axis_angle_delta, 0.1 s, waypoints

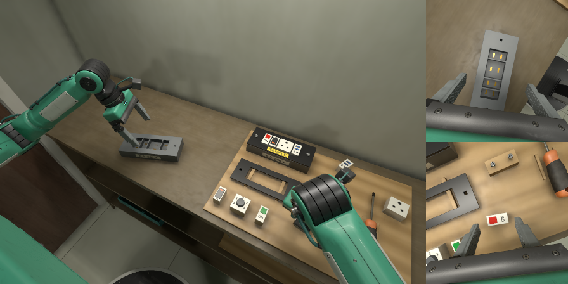R 492 -367 80, 31 -8 -95, -23 -97 1, 62. L 522 184 115, 12 -33 -94, -93 -38 1, 107. Base. Camera 195 -291 635, 56 34 -76, 48 -88 -4

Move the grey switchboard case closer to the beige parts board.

right position: 0.0 0.1 0.1; rotation: -0.08 0.11 0.99 0.4
left position: -0.1 0.0 -0.3; rotation: 0.41 -0.14 -0.90 2.1
base: 0.0 0.0 0.0
